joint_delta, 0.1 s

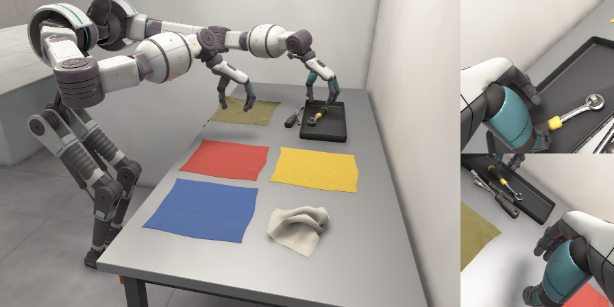R joints 110 52 -78 116 56 -76 59, 736 -155 980, -1 0 -100, 99 12 -1, 59, tips 21 18 153, 29 98 155, 6 99 154. L joints 109 21 -70 54 61 -60 19, 1037 106 943, 1 -1 -100, -97 24 -1, 51, tips 22 -22 153, 29 -93 155, 6 -94 154. Torso joints 402. Base. Camera 1040 -1446 1435, -22 87 -44, 97 24 0

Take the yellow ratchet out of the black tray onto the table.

R499500500500499500500501t500500500i500500500m500500500 L497499500499498503500499t500500500i500500500m500500500 B500500500
